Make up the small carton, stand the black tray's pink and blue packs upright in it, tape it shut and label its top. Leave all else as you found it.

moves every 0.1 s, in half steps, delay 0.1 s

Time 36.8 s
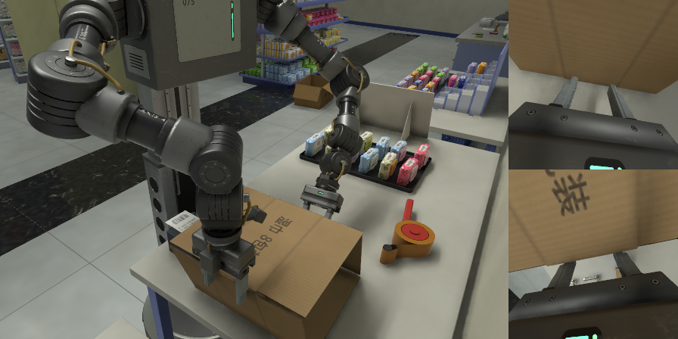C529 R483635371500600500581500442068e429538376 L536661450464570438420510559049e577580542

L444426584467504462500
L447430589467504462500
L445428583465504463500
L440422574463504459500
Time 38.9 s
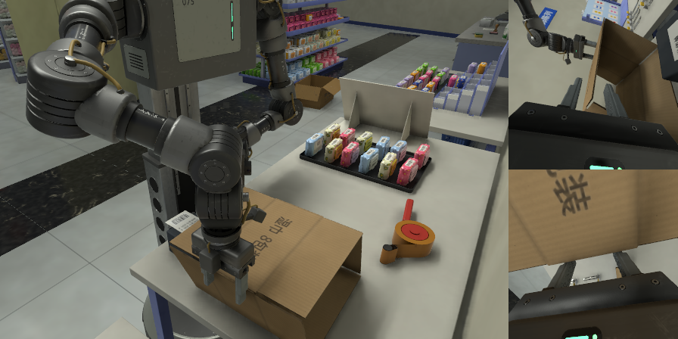C529 R483634371500600499581500442068e429538376 L485627453502500400500600500042e527613563

L499506442500498500500
L499504421
L500502423500500500460
L500500443
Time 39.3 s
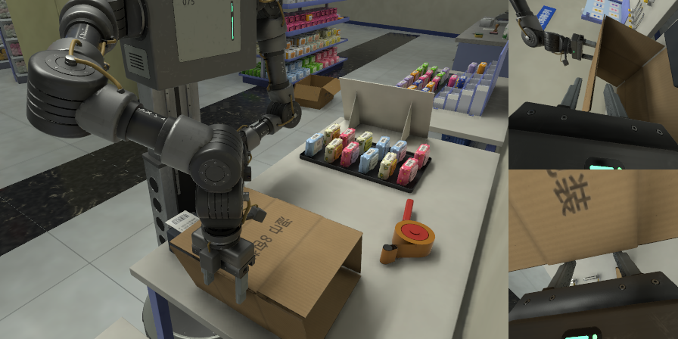C529 R483634371500600499581500442068e429538376 L485628441503499400500600499042e524613553

R499498498 L502500468
R490488487 L501500490
R483476473500500500487 L504492495504500502500
R491450463 L518460487510500513500
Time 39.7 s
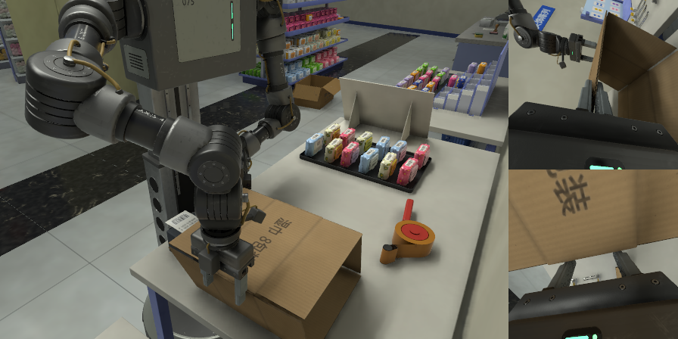C529 R482634370500600499581500442068e429537375 L485628435502499400500600499004e523613549

R509428464 L533424473516500523500e547486481
R524416466e520438497 L546406465521500530500e558480469
R531416467e533422501 L550402462522500531500e558476460
R535418465500498500500e538422505 L552408463521500534500e560472452
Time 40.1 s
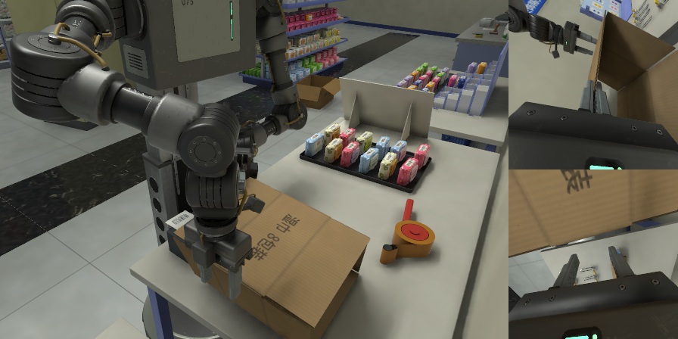C529 R483619362500600500581500442055e430525374 L492614430502513401484598513003e534610544

R533420461500494500500e535434507 L551412461521500534500e569462444
R525426468501482497500 L549422461523500533500e583450440
R520430476500470496500 L549428458522500531500e595432437
R515436486499462494500 L549442461521500530500
